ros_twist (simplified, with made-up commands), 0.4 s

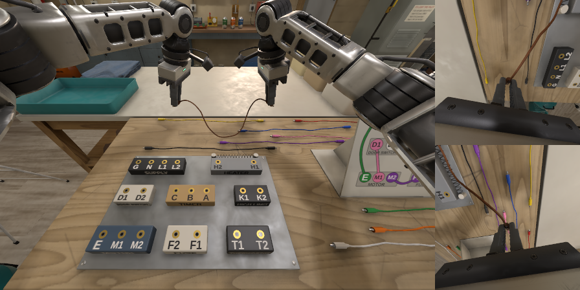R 563 -172 956, 3 -23 -97, 100 8 1, 10. L 561 138 953, 5 21 -98, -97 24 0, 11. Base. Head 0 45. Camera 121 0 1187, 71 0 -71, 0 -100 0

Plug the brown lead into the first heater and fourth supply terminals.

right_twist: {linear: {x: -0.184, y: 0.186, z: -0.011}, angular: {x: 0.85, y: -0.05, z: -0.50}}
right_gripper: {position: 0.000}
left_twist: {linear: {x: -0.184, y: -0.004, z: -0.007}, angular: {x: -0.83, y: 0.13, z: 0.37}}
left_gripper: {position: 0.000}
cmd_vel: {linear: {x: 0.000, y: 0.000}, angular: {z: 0.000}}
head: {pan: 0.00, tilt: 0.00}
